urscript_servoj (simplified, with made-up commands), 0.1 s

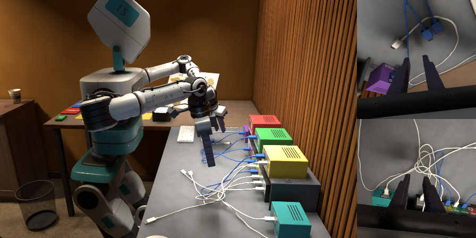R joints 124 67 -111 108 98 -86 35, 467 -339 188, 21 2 -98, -8 100 0, 30. L joints 106 29 -117 101 76 -87 128, 523 232 77, 28 42 -87, -83 56 0, 30. Torso joints 311. Base. Camera 453 -1187 634, -10 94 -33, 99 10 -2
right: servoj([2.1572, 1.1622, -1.9436, 1.8819, 1.7167, -1.4931, 0.6047])
right: rq_move(196)
left: servoj([1.8460, 0.5053, -2.0363, 1.7612, 1.3229, -1.5191, 2.2383])
left: rq_move(196)
set_torso([0.311])
set_base([0.000, 0.000, 0.0000])

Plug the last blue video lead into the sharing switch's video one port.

right: servoj([2.1563, 1.1628, -1.9440, 1.8827, 1.7164, -1.4915, 0.6048])
left: servoj([1.8223, 0.4213, -2.0170, 1.6924, 1.4382, -1.6229, 2.4874])
set_base([0.000, 0.000, -0.0004])
